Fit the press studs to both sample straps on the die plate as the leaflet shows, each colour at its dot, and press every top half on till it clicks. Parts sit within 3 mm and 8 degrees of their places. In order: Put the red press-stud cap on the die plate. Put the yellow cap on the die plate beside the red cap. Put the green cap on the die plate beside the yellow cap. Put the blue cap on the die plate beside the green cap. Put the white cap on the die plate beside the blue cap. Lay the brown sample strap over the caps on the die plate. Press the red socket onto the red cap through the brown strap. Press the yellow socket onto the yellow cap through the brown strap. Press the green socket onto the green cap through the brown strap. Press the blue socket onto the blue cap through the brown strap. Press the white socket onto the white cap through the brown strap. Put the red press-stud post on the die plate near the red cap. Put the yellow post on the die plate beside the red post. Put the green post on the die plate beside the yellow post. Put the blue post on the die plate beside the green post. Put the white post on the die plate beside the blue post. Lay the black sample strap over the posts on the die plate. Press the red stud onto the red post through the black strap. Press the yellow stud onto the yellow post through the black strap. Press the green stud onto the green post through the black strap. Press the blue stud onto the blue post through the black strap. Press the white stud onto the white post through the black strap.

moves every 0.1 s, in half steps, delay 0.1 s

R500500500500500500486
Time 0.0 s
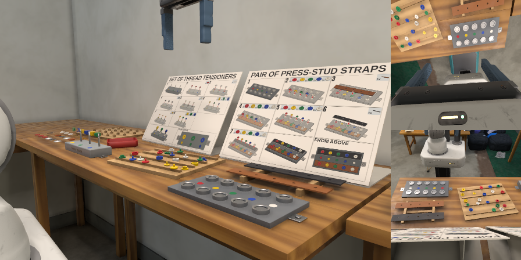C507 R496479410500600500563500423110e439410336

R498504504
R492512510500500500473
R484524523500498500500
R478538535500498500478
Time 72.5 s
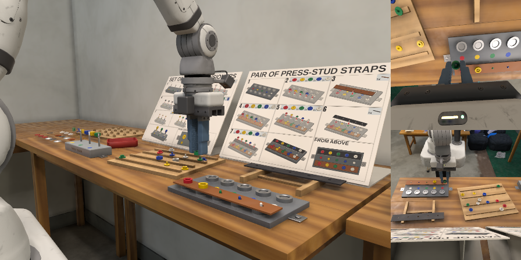C507 R502535413499600500568501426018e457416357

R531510405
R527510420
R520512445
R512512465
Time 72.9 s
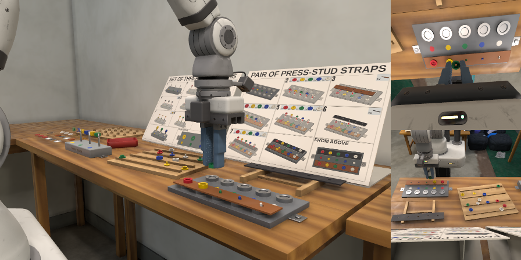C507 R509537392499600500568501426018e457414349

R506508484
hold
hold
hold
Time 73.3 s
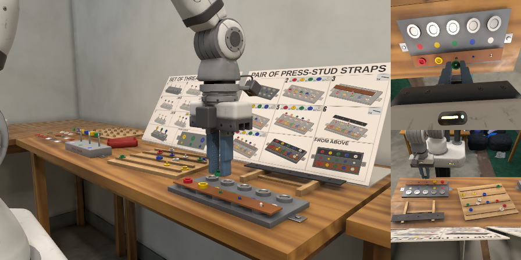C507 R510539388499600500568500426018e458414348

R500514500
R500526500
R502530499
R502526499
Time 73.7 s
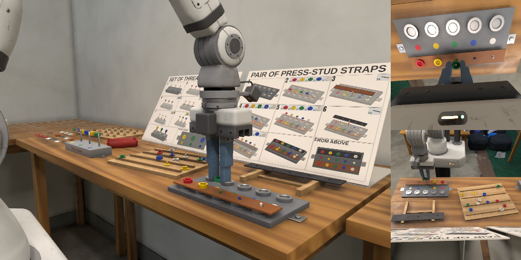C507 R510542388499600500568500426018e460415349

R500520500
R501516502
R500516500
R500516500
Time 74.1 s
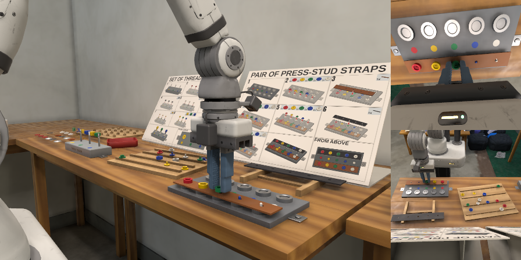C507 R510547388499600500568500426018e463416351

R500520500
R500528500
R500532500
R500532500
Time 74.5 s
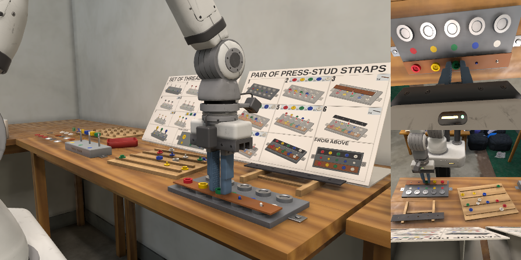C507 R510547388500600500568500426018e464416352

R500532500
R499528498
R499518498
R499506498
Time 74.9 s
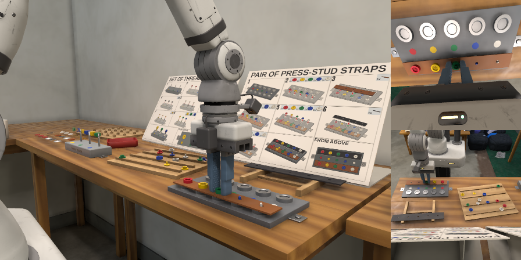C507 R511548388500600500568500426018e464417352

R499500498
R499498498
R500496500
hold
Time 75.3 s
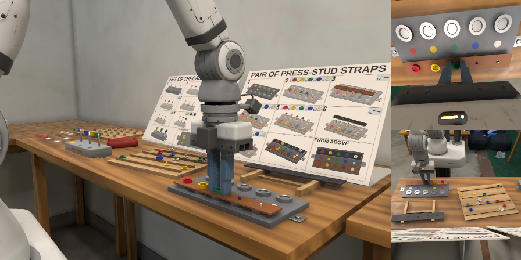C507 R510547388499600500568500426018e464417352

R500498500
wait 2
R500502500
R500504500500500500510
R500502500500500500509
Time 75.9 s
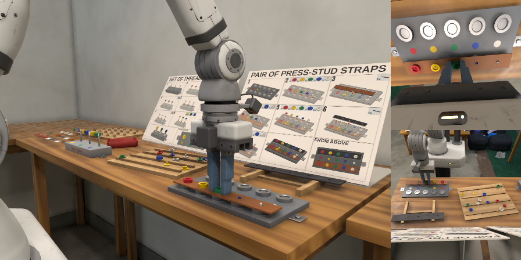C507 R510547388499600500568500426018e464416352

hold
hold
hold
hold
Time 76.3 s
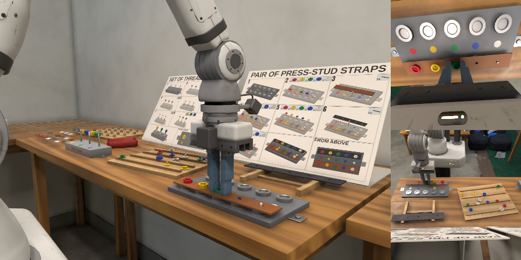C507 R510547388499600500568500426018e464417352

hold
hold
hold
R499490498
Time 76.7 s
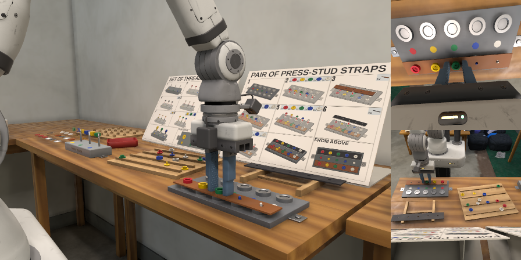C507 R510548388499600500568500426027e464417352

R498476501
R491462516
R484454533
R472456561
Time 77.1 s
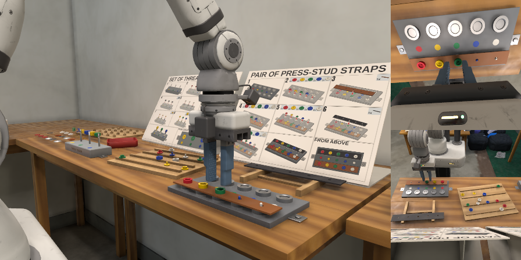C507 R509542390499600500568500427027e461415350

R461464581
R455476595
R453484597
R453492597
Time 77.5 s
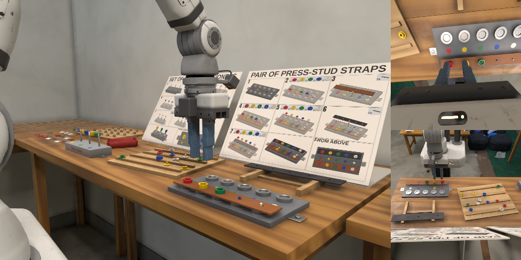C507 R501535407500600499568500426027e455415353

R452496599
R452500599
R454502598
R454506598
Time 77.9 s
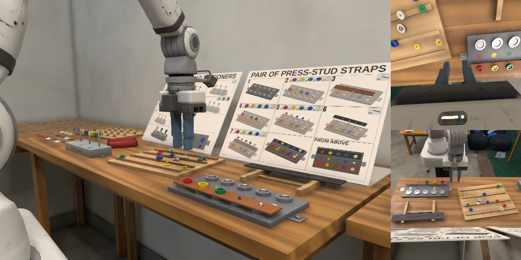C507 R491534428500600499568499426027e454417363

R454508598
R453510597
R453512594
R459514585
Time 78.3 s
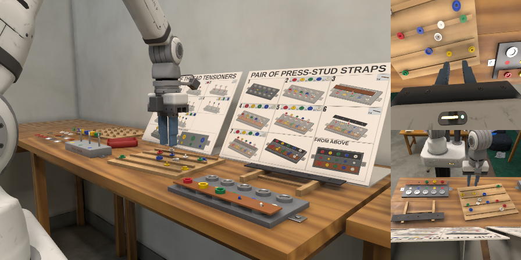C507 R481536448500600499568499426027e453423376

R466516570
R477516548
R486514529
R495508513
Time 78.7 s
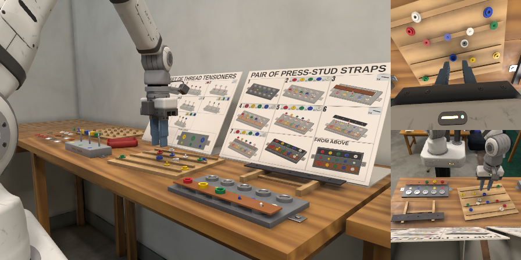C507 R475539461500600499568500427027e452429386

hold
hold
hold
hold
R500512500
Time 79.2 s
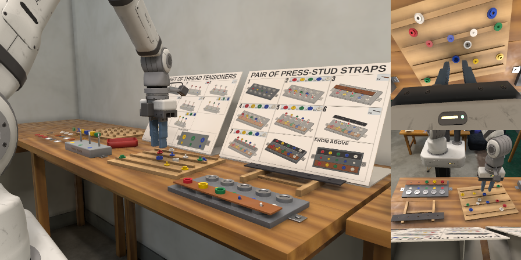C507 R474540462499600499568500427027e452430388

R500526500
R500532500
R500528500
R500520500
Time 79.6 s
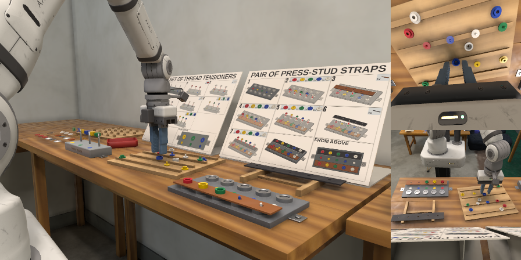C507 R474545462499600499568500426027e452432390

R500514500
R500510500
hold
hold
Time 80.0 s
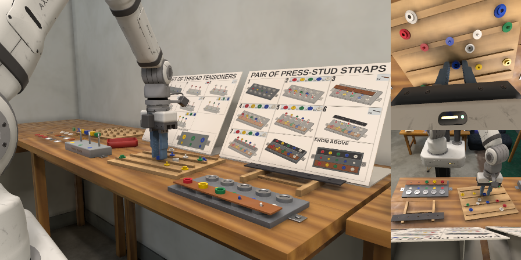C507 R474548462499600499568500426027e453433391

R499500498500500500473
hold
R500500500
hold
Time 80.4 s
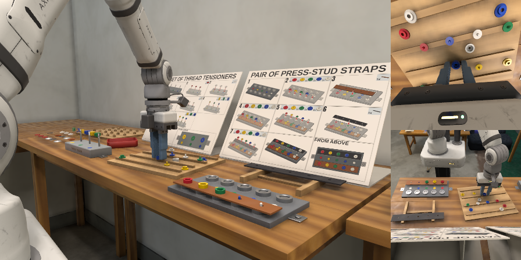C507 R474548462499600499568500426020e453433391

hold
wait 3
R500488500
R502476496
R507462483
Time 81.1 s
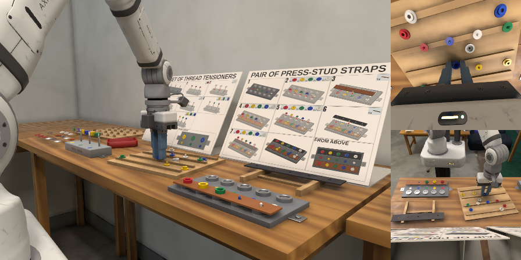C507 R474547462499600499568500427018e453433391

R516454467
R530456442
R541462420
R548474408
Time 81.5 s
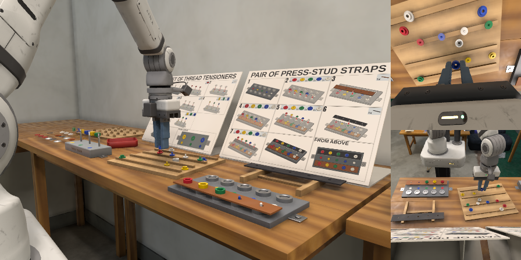C507 R478539456499600500568500427018e453427383

R548482405
R548488405
R550490404
R550494404
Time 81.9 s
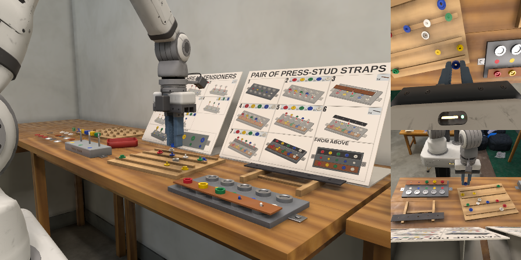C507 R488535436499600500568501426018e454420369

R551498406
R548500405
R550502404
R551504406
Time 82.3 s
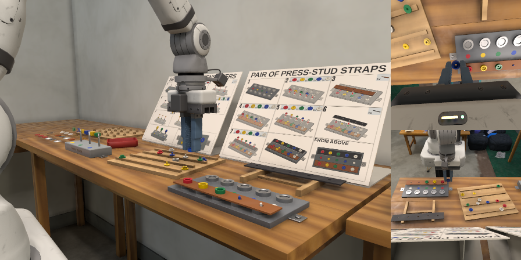C507 R499534416499600500568501427018e456416358

R551506406
R548508405
R547510406
R543512419
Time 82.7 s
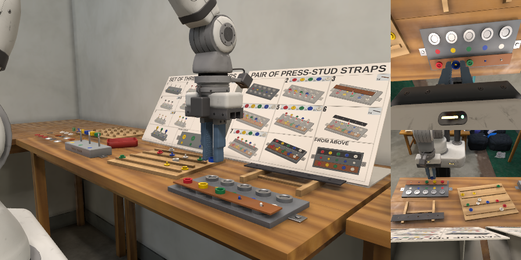C507 R509535396499600500568501426018e457414350

R538512432
R526514453
R515512470
R508508487
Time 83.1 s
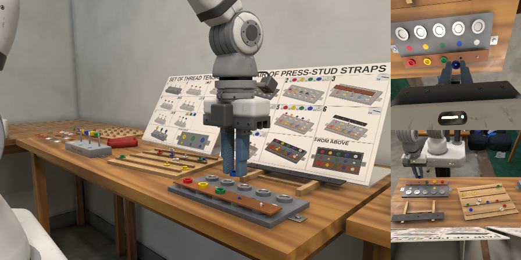C507 R517538381499600500568501426018e460414346

hold
R500500500
hold
R500502500
R500512500
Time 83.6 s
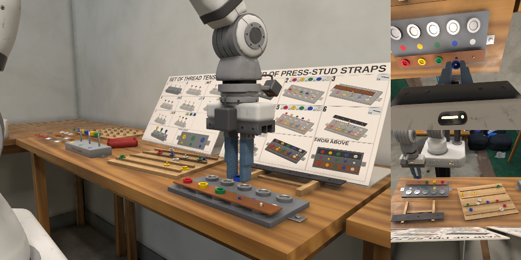C507 R518539379499600500568500427018e461414345

R500524500
R500530500
R500528500
R500520500
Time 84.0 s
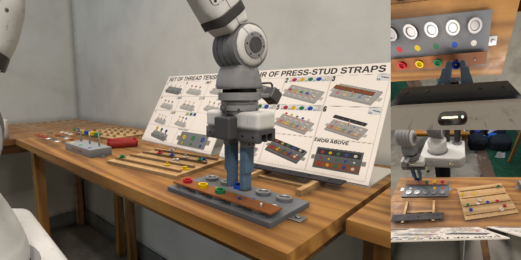C507 R518543379499600500568500426018e464416347

R500514500
R500514500
R499518498
R500520500
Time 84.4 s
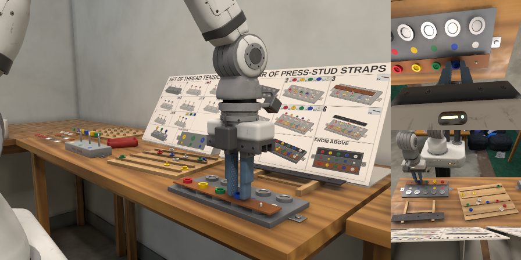C507 R518547379499600500568500426018e466417349

R500528500
R500532500
R500532500
hold
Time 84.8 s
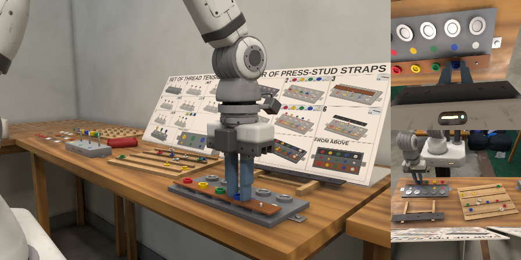C507 R518547379500600500568500426018e467417349

hold
R499518498
R499506498
R499500498
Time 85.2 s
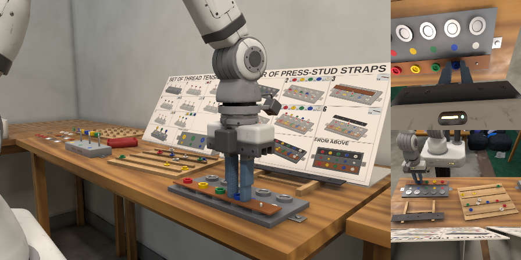C507 R518548379500600500568500426018e467417349

R499498498
R500496500
hold
hold
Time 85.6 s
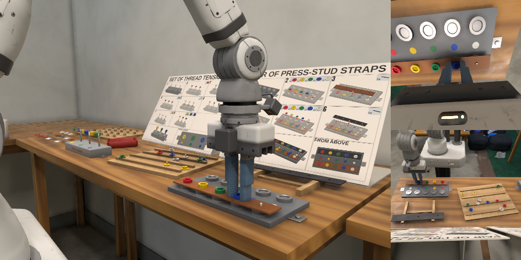C507 R518547379499600500568500426018e467417349

hold
R500502500
R500504500500500500510
R500504500500500500509
hold
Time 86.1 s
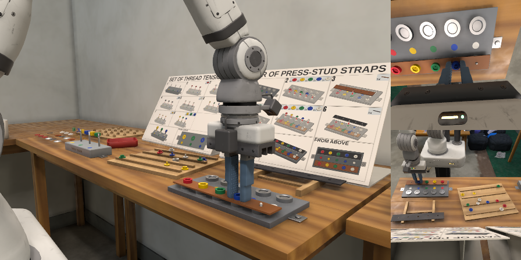C507 R518548379499600500568500426018e467417349

hold
R500498500
R499488498
R498476501
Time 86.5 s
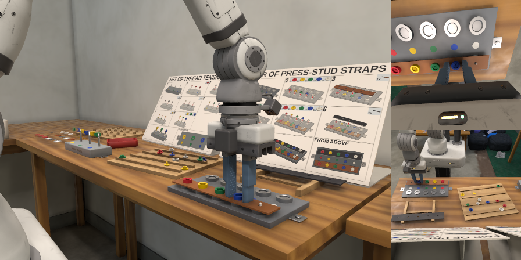C507 R518547379499600500568500426027e467417349

R493462517
R484454540
R473458570
R465466593
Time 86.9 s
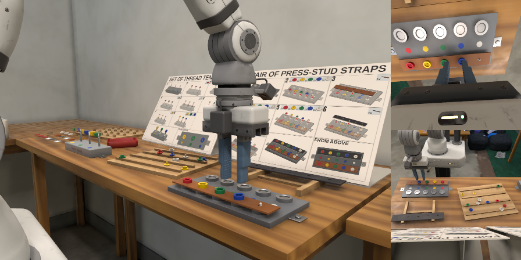C507 R516539385500600500568500426027e462415347

R460480606
R458488608
R458494608
R459498609
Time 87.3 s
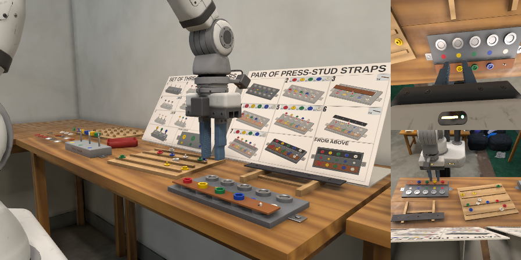C507 R507535407500600499568500426027e458416354

R459502609
R459506609
R458508608
R458510608
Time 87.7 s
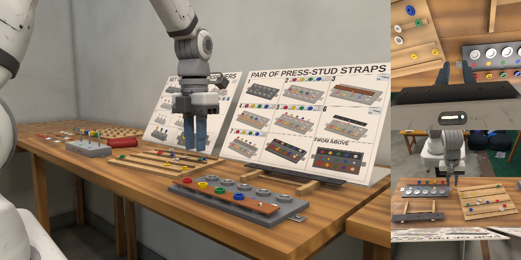C507 R498535430500600499568499426027e458419366

R458512608
R460514606
R465516593
R471518577
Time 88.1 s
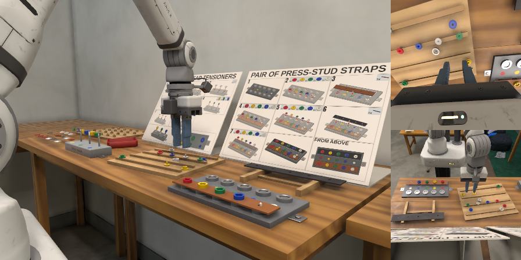C507 R489538452500600499568499427027e458426380

R479518554
R487516534
R495508513
R500502503
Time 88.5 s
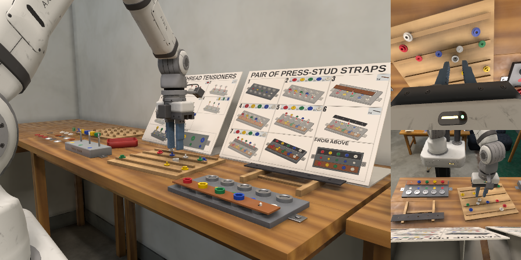C507 R485542462500600499568500427027e457432389

hold
R500500500
R500502500
R500512500
R502524499
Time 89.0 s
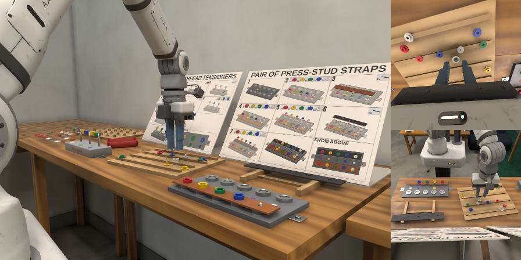C507 R485542462499600499568500427027e457433389

R502530499
R500528500
R500522500
R500514500
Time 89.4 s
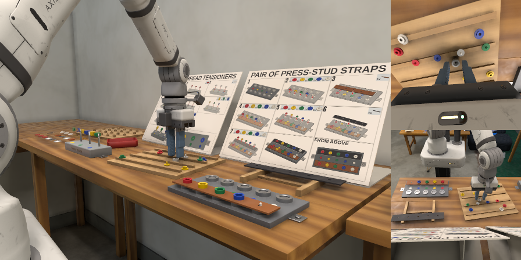C507 R486547462499600499568500426027e458435391

R500508500
R499504498
hold
R500500500
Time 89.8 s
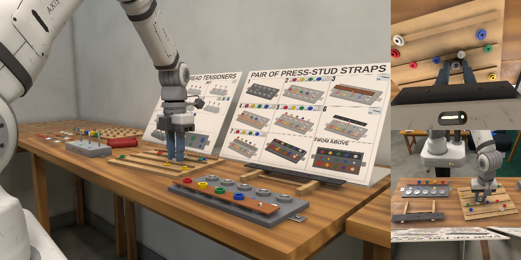C507 R486550462499600499568500427027e459436392

R500500500500500500473
R500500500
hold
hold
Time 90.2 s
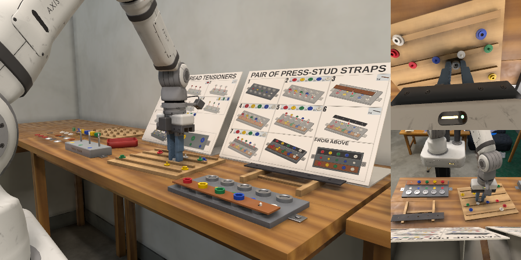C507 R486550462499600499568500427018e459436392

hold
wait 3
R500488500
R500474497
R507460483
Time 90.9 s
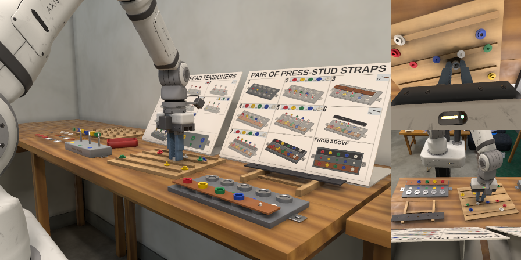C507 R486548462499600499568500427018e458435392

R517454461
R529454433
R537462410
R542472400
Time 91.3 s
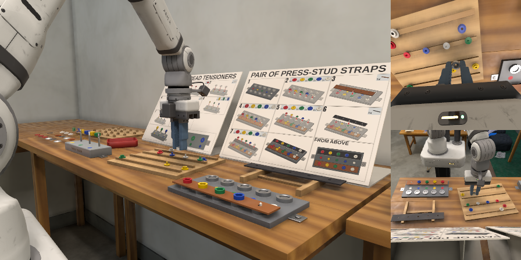C507 R490539452499600500568500427018e458429384

R543480397
R544486396
R544490396
R544494396
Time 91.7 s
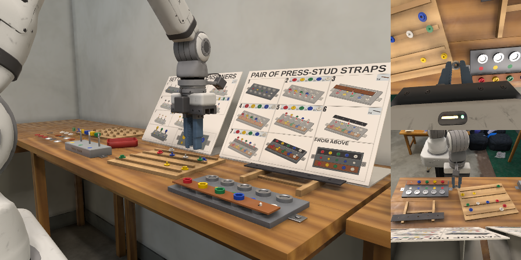C507 R499535430499600500568501427018e459421369

R545496397
R546498395
R546500395
R544502396
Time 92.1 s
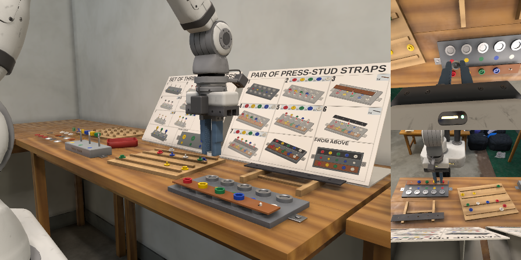C507 R509535408499600500568501427018e460417357

R545504397
R545506397
R545508397
R539510409
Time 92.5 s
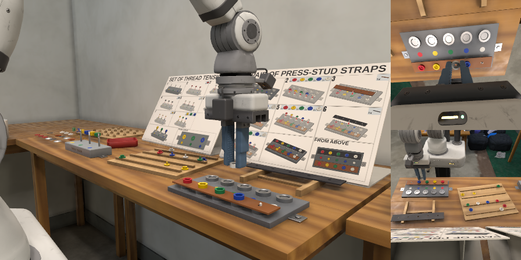C507 R519536387499600500568501427018e461415348

R533510425
R525512448
R516514467
R506508484
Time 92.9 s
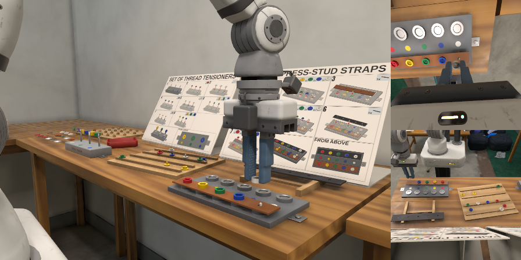C507 R525538372499600500568501427018e464415343

R501502494
hold
R501500502
hold
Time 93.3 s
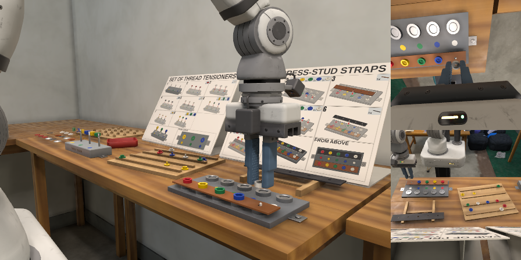C507 R525539371499600500568500427018e465415343

hold
R500512500
R500526500
R501530502
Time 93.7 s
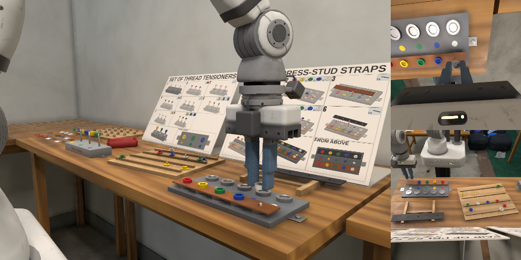C507 R525541371499600500568500427018e465415343

R500526500
R500520500
R500516500
R500516500
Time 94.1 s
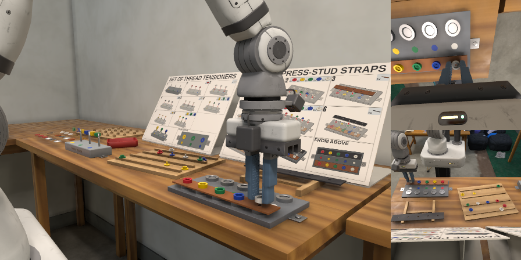C507 R525546371499600500568500426018e469417345

R500516500
R499520498
R500528500
R500532500
